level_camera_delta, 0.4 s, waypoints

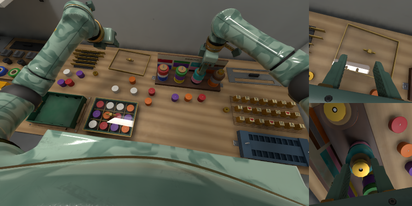R 228 454 401, 0 100 -1, -27 -1 -96, 37. L -199 386 485, 9 82 57, 99 -1 -14, 47. Base. Camera 568, 0 90 43, 100 0 0

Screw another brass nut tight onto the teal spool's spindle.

R500500500501393501500 B500500500
